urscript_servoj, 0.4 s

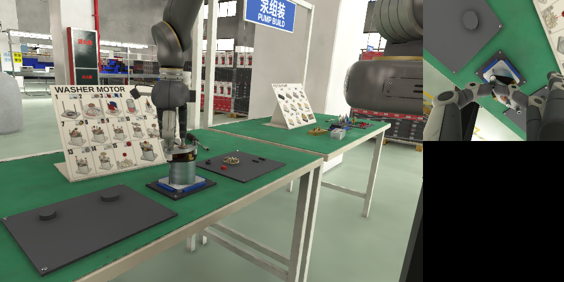R joints -28 46 -29 109 28 41 27, 573 40 122, 0 0 -100, 45 -89 0, 3, tips 0 -15 158, 30 113 166, 0 11 160, -30 113 166. Torso joints 880. Base. Camera 184 688 328, 37 -90 -24, -92 -39 5
servoj([-0.4913, 0.8034, -0.5095, 1.9012, 0.4803, 0.7084, 0.4766])
rq_move(251)
set_thumb([0.000, -0.015, 0.158])
set_index([0.030, 0.113, 0.166])
set_middle([0.000, 0.011, 0.160])
set_ring([-0.030, 0.113, 0.166])
set_torso([0.880])
set_base([0.000, 0.000, 0.0000])

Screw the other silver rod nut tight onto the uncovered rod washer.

servoj([-0.4877, 0.8033, -0.5038, 1.9020, 0.4734, 0.6995, 0.4777])
rq_move(243)
set_thumb([0.000, -0.017, 0.158])
set_index([0.030, 0.115, 0.165])
set_middle([0.000, 0.014, 0.160])
set_ring([-0.030, 0.114, 0.166])
set_base([0.000, 0.000, -0.0004])
